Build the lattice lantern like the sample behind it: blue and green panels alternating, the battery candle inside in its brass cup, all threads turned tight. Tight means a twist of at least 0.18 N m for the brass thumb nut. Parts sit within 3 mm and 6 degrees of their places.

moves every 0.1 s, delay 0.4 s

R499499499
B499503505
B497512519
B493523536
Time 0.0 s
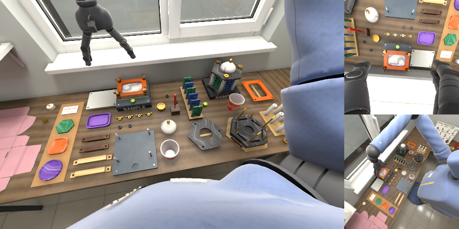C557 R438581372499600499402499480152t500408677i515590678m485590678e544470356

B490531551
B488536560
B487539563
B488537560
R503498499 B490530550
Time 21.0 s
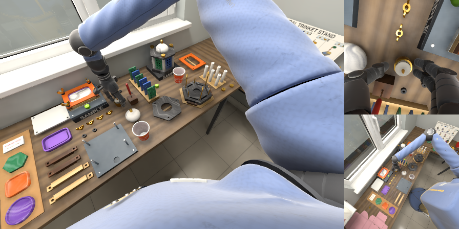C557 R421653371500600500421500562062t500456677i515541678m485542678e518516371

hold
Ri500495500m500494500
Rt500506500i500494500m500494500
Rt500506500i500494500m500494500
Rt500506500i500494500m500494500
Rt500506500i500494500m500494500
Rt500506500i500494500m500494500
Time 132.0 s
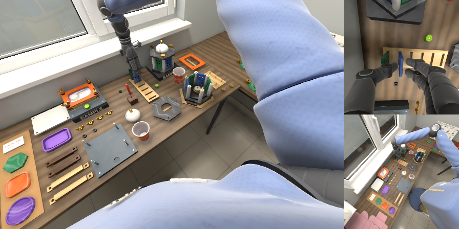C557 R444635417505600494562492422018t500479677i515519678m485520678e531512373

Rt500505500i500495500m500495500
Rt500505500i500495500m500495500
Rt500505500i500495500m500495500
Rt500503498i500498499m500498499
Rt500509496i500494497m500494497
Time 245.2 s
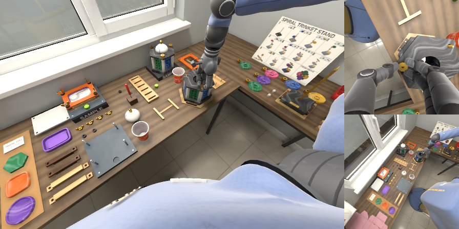C557 R543623373500600499482501598012t500482676i515517678m485517678e643509345

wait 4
R499498499500497500500t500505498i500496499m500496499e501498498
R498498499500492501500t500501500i500499500m500499500e498492497
R498498499500479501500t500499500i500501500m500501500e498487496
R499498499501467500500t500498500i500503500m500503500
R499499499501461500500t500497500i500504500m500504500e500496498
R500499500500457501500t500495500i500505500m500506500
R500498500500453501500t500495500i500504500m500506500e501499498
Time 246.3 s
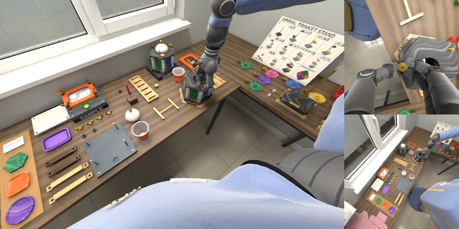C557 R543623373499600499476501597013t500481677i515517678m485517678e642506344

R500499500500452500500t500495499m500503500
R499499499500453500500t500498500e499497500
R499499499500452500500t500500499i500501500
R499498500501452501500t500501500e500498498
R499499500501452501500
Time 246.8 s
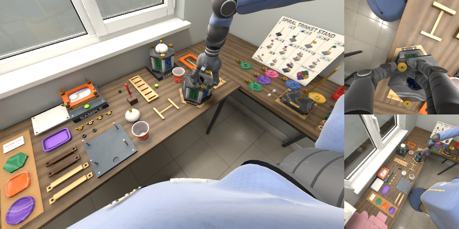C557 R543623373499600499416499555025t500476677i515522678m485523678e642503343

R500498499500453500500e504506500
R499498499500454500500
R499499500500454500500e499501501
R498499500501453500500
R498498499501453500500e500497499
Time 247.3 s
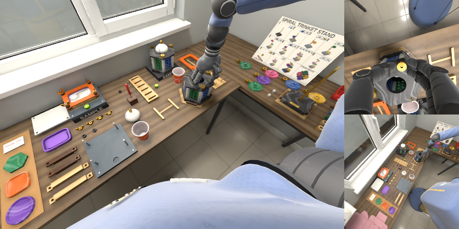C557 R543623374499600499408498460027t500474676i515524678m485525678e641501343

R499499498500453500500
R499498499500452501500e500497498
R498498499500452501500
R498498499501453500500e499496499
R498499498501452500500
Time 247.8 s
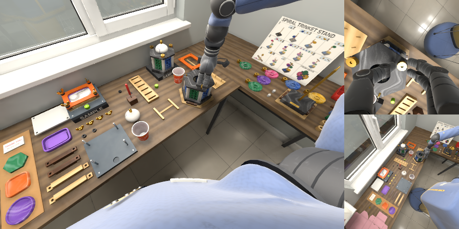C557 R543623374499600499464499407027t500474676i515524678m485525678e640500344

R499499498500452500500e500497499
R499499498500453500500
R499498499500453501500e501497498
R499498499500453501500
R499498498500452501500e500497498
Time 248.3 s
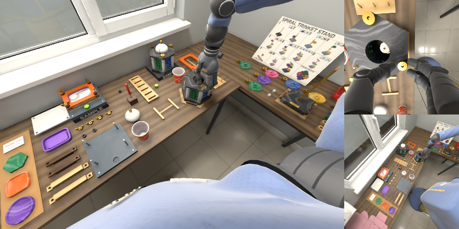C557 R542623374499600499560500420027t500474676i515524678m485525678e639498343

R499499498500452500500
R499498498501453500500
R499499498501452501500e500498498
R500499498500452501500
R500498498500452500500e500496498
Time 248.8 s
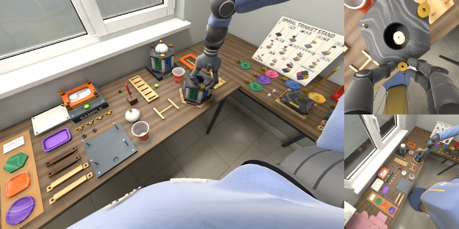C557 R542623374499600499600501497027t500474676i515524678m485525678e638495343

R500498499500452500500
R500498499500459500500e499497499
R500499499500477500500
R499499498500493500500
hold
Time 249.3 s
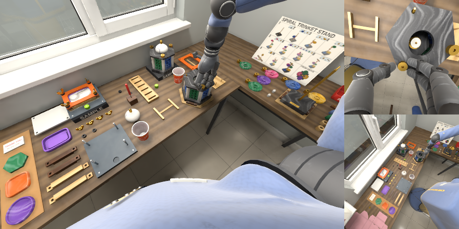C557 R543623373499600499564501577027t500474676i515524678m485525678e637492342

hold
Rt500504500i500495500m500495500e506507500
R499499498501501500500e508512501
R499499498501502500500t500504500i500495500e509516502
R499499498500502500500t500504500i500495500m500495500e507513502
R498498499500504500500t500504500i500495500m500495500
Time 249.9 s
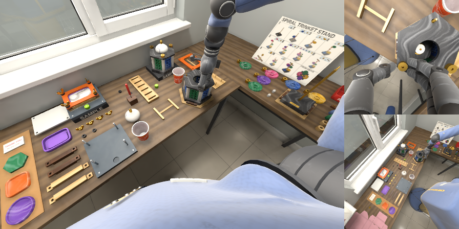C557 R543623373499600499539501592027t500474676i515524678m485525678e636491342

R499498499500510500500t500504500i500499500m500499500
R499499498500525500500t500499500i500499499
R498499499500539500500t500503499i500496499m500496499
R498499499500546500500t500506498i500493498m500493498e501505501
R499499499500547499500t500509496i500491497m500491497
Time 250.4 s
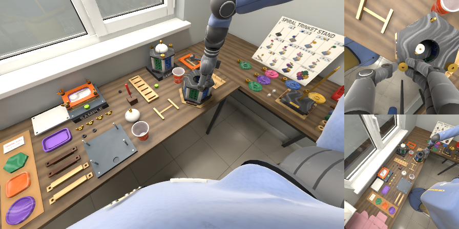C557 R542623373499600499543501590016t500480676i515518679m485519678e638496343

R499498499499547499500
R499498499499548500500e504507500
R499498499500548500500
R499498498500547499500t500508497
R499498499500547499500e503506501
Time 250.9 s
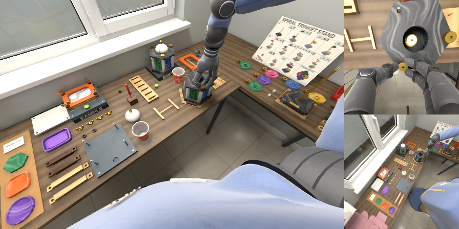C557 R542623373499600500591501542013t500481676i515517678m485518678e639498343

R499498499500547500500
R499498498500547500500e504505499
R499498498500548499500
R499498498500547499500e501498499
R499498498500546500500e501497498
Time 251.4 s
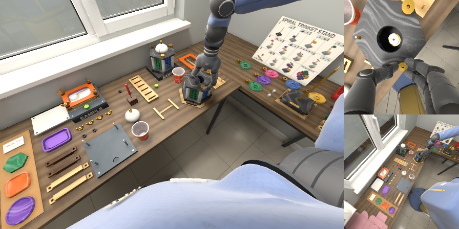C557 R542623374499600499589501455013t500481676i515517678m485517678e640501344

R499498498500546500500
R499498498499547500500e503506500
R499498498499547500500
R499498498500547499500e503506500
R499498498500547499500
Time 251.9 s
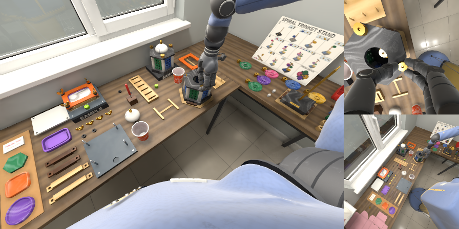C557 R543623374499600500522500402013t500481676i515516678m485517678e640501343

R499498498500547500500e504505499
R499498498500548500500i500495498m500496499
R499498498500547500500
R499498498500547500500e504506499
R499498497500548500500
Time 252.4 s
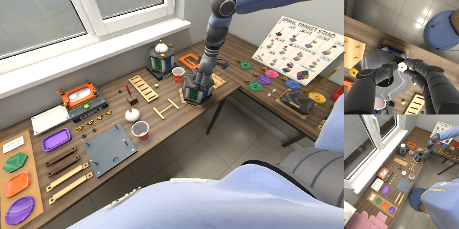C557 R543623374499600500445499416013t500480676i515516678m485516678e641503344

R498498497499548500500e502505500
R498498498499547500500
R498498498500547500500e502505500
R498498498500547500500
R498498498500548500500e501505500
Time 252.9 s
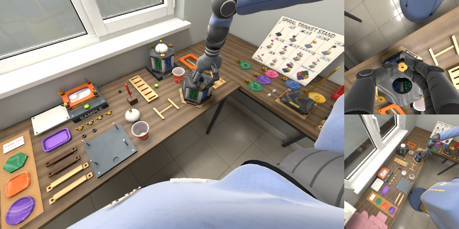C557 R544623374499600500400499500013t500481676i515516678m485517678e643505344

R498498498500548499500i500494498m500494498
R497498498500546499500
R498498498500532500500e503504499
R498498498500514501500
R499498498500503500500
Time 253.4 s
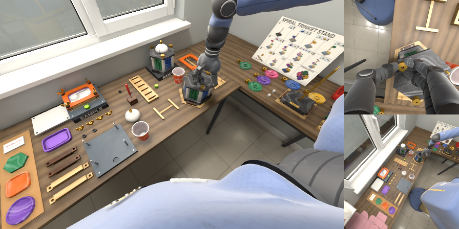C557 R543623373499600499438500578013t500481676i515516678m485517678e643507344

hold
hold
R498498499500498500500t500503499i500497499m500497499
R498498499500495500500t500499500i500501500m500501500
R498498499500481500500t500498500i500502500m500502500
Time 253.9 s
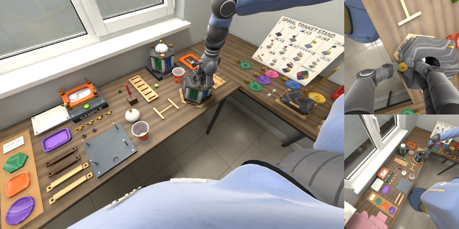C557 R543623373499600500481500598013t500481676i515516678m485518678e643508345

R499498499500463501500t500497500i500503500m500503500e502500498
R500498500500454501500t500496500i500504500m500504500
R500498500500452500500t500495500i500506500m500505500e500498499
R500499499500452500500
R499499500500452500500t500499500m500502500e501498499
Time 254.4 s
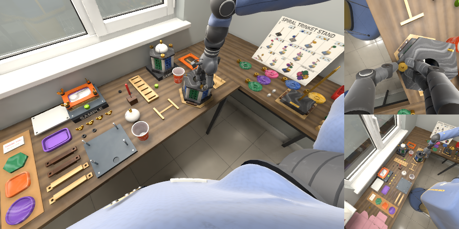C557 R543623373499600499469500595016t500480676i515518678m485519678e642508345

R500499500501452501500
R499498500501452501500e500497498
R499498499500452500500
R499498500500452500500
R499499500500453500500e501499499
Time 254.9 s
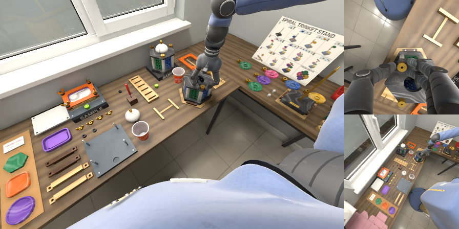C557 R543623373499600499410500543027t500474676i515523678m485524679e642506344

R499499499501452500500
R499498499501452500500e501496498
R499498499500453501500
R498498499500452501500e499498499
R498499499500452500500
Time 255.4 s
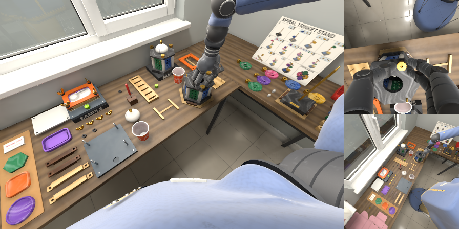C557 R543623374499600499415499448026t500475676i515524678m485524679e642504344

R499498499501452500500e499496499
R499499499501452500500
R499499499500452500500e501497499
R498499498500453501500
R498498498500453501500e500497498
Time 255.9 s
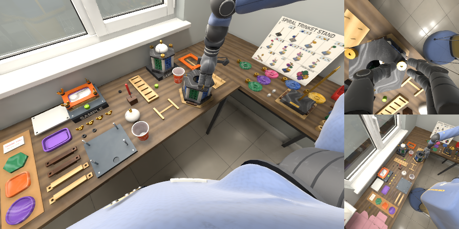C557 R543623374499600499489499401026t500475676i515524678m485524679e640501344

R499498498500452500500
R499498499501452500500
R499499498501452501500e501498498
R499499498500453501500
R499498498500452500500e499497499
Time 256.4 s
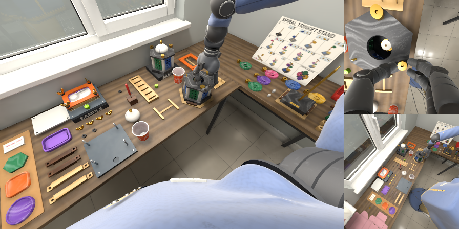C557 R542623374499600499565500424026t500475676i515524678m485524679e639499343

R499498498500452500500
R500498498500452500500e501497498
R500499498500453501500
R500499498501453501500e501497497
R500499499501452500500
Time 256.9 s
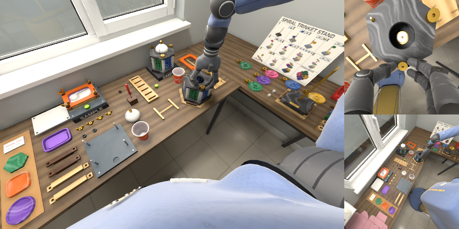C557 R542623373499600499599501514026t500475676i515524678m485524679e638496343

R499498499500463500500
R499498499500482500500
hold
hold
hold
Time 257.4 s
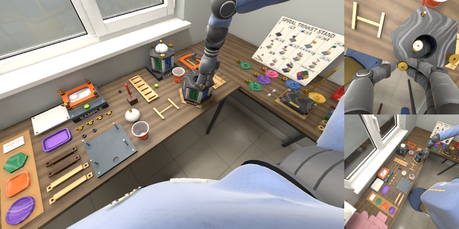C557 R542623373499600500558501582026t500475676i515524678m485524679e637494342

R500499498500501500500t500504501i500495500m500494500
R500499498500502500500
Rt500505500i500495500m500494500
R499499499500502500500t500506500i500495500m500494500
R499499499500504500500t500506500i500495500m500494500
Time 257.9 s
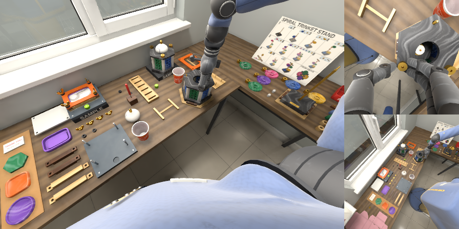C557 R543623373499600499536501593026t500475676i515524678m485524679e638494342

R499499499500509500500t500501500i500499500m500498500e500500500
R499499499500524500500t500510495i500492497m500491496
R498499500500539499500t500520490i500485493m500484492
R498499500500546499500t500528485i500479490m500478489e502507502
R498498500500547500500t500526486i500480491
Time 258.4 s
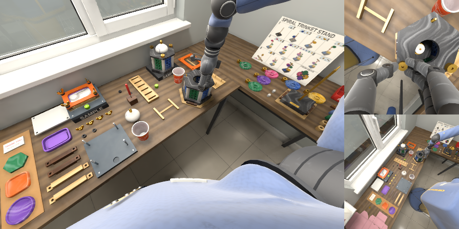C557 R543623373499600499540501592014t500481677i515518679m485518679e638494342

R499498500500547500500t500526487m500479491e504506500
R499498500500547499500i500480492
R499498500500547499500
R500498500500547500500e504506499
R500498500500547500500
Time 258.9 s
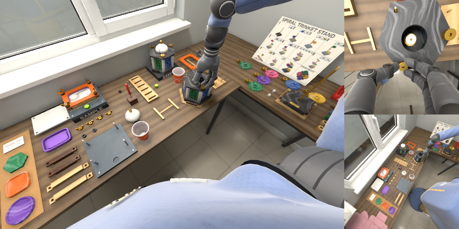C557 R542623373499600499589501546010t500483676i515516677m485515678e638496343

R500498500500547499500
R500498500500547499500e503507501
R500498499500546499500
R500497499500547499500e504505500
R501498499500547500500e503504499
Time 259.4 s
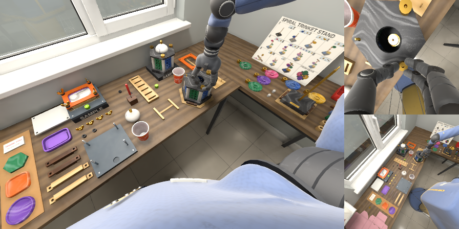C557 R542623374499600499587501451010t500483676i515516678m485515678e639498343

R500498498500547500500
R500497498500547500500
R500498498499547499500e504505500
R500498498499547499500
R500497498500546499500e505505499
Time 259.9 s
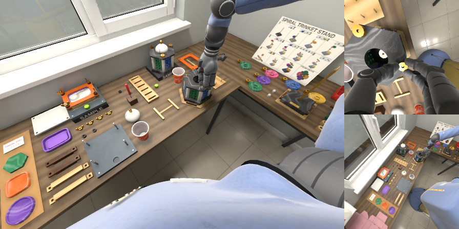C557 R543623374499600499526500404010t500483676i515516678m485516678e640500343

R500498497500538500500
R499498497500528500500
R499497498500524500500e502502499
R499498498500522500500
R499498498500522500500
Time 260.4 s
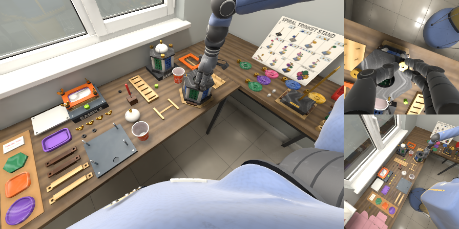C557 R543623374499600500436499423010t500483676i515516678m485515678e641503344

R499497498499522500500
R499498498499522500500e502501499
R499498497500522500500
R498497497500522499500
R498498498500522500500
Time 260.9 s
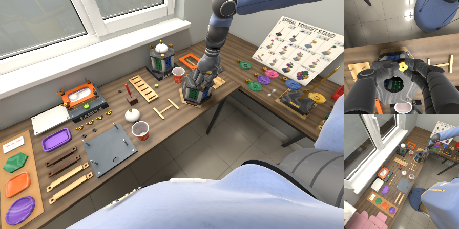C557 R544623374499600500411499455010t500483676i515516678m485515678e642504344

R498498498500523500500
R499497498500523500500
R499498498500522500500e502502499
R499498498500522500500
R499497498500523500500
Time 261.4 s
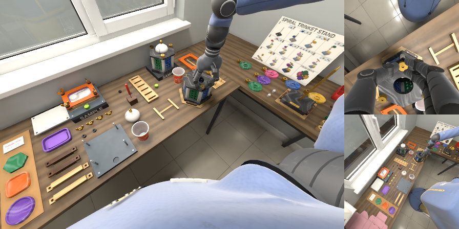C557 R544623374499600499400499499010t500483676i515516678m485516678e642505344

R499498498500523500500
R499498498500517500500
R499498498500511500500
R499498498500509500500e502499498
R500498498500508500500
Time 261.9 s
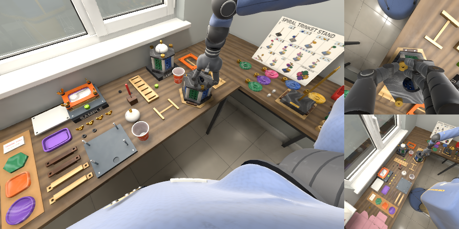C557 R544623373499600499409499541010t500483676i515516678m485516678e643506344

R500498498500508499500
R499499499500498500500
hold
hold
hold
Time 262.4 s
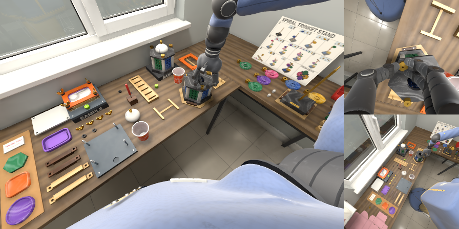C557 R544623373499600499418499558010t500483676i515516678m485517678e643506344

hold
R499498499500501500500t500516493i500486494m500485494
R499498499500502500500t500504499i500497499m500496499
R500499499500501500500t500499500i500501500m500501500
R500497499t500498500i500502500m500502500
R499490499t500497500i500503500m500503500
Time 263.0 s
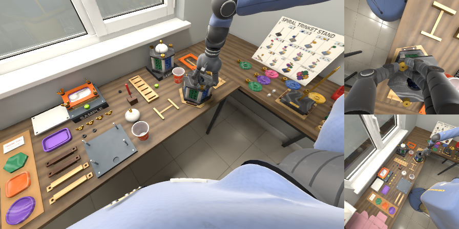C557 R543623373499600499417499555010t500483676i515516678m485516678e643507344

R499481499t500497500i500503500m500503500
R500471498i500503500m500504500e502482490
R500467498t500498500e499469486
R499477499t500498500m500501499e498476490
R498492499i500501500
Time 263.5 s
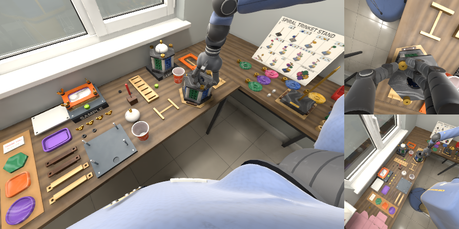C557 R543620373498600499417499556017t500480676i515519678m485520679e643506344

R499499500500499500500
hold
hold
Rt500499500
R498499498
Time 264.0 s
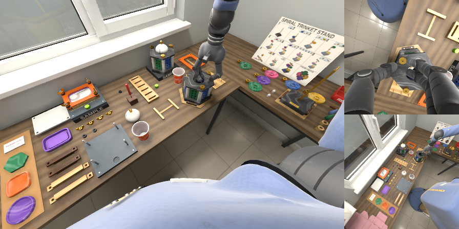C557 R544611373499600499417499556022t500477676i515522678m485522678e643496340

hold
hold
R499499498
hold
hold
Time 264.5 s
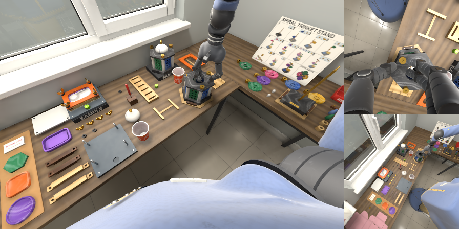C557 R543611373498600499417499555023t500476676i515522678m485522678e643496339

hold
B499502500
B496508501
B491516503
B486525504
B481533505
B478540507
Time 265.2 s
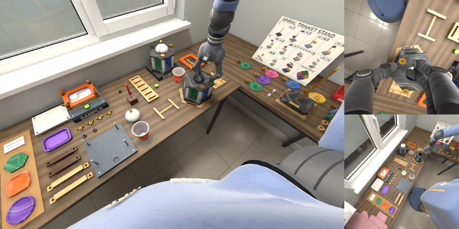C557 R543611373498600499417499555023t500476676i515522678m485522678e642496339

B475546508
B471552508
B469555509
B467558509
B467559509
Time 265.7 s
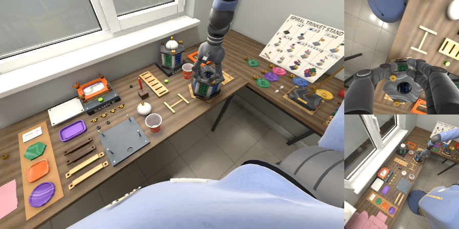C557 R543611373498600499417499555024t500476676i515522678m485522678e645496341

B467559510
B467559510
B469555509
B471552508
B474547508
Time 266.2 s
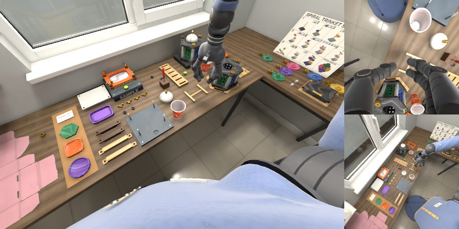C557 R543611373498600499417499555024t500476676i515522678m485522678e643496340

B477541507
B481534505
B485526504
B490518503
B495509502
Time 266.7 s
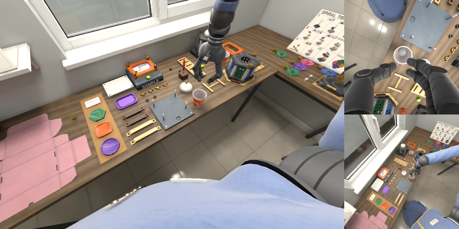C556 R544611373499600500417499555024t500476676i515522678m485522678e646496341

hold
hold
hold
hold
hold
